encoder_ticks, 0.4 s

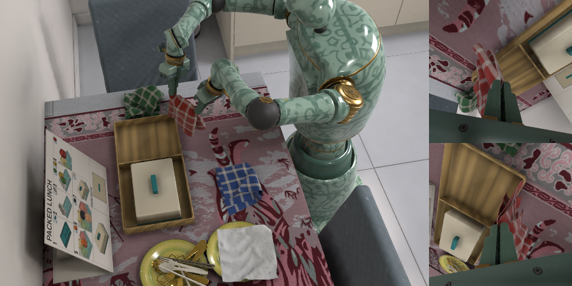R joints 100 25 -80 85 116 -98 -41, 594 -68 214, 17 24 -96, -74 -61 -28, 2. L joints 125 21 -112 112 -122 76 20, 515 36 210, 42 -10 -90, 74 61 28, 3. Torso joints 248. Base. Camera 675 1277 1629, -10 -61 -79, -98 19 -1
3182,2333,1137,3013,3366,930,1587,2,3474,2284,777,3327,662,2913,2278,3,248,0,0,2048

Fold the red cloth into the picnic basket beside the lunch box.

3157,2365,1143,3058,3207,1039,1715,0,3472,2298,728,3256,639,2815,2093,1,250,0,0,2048
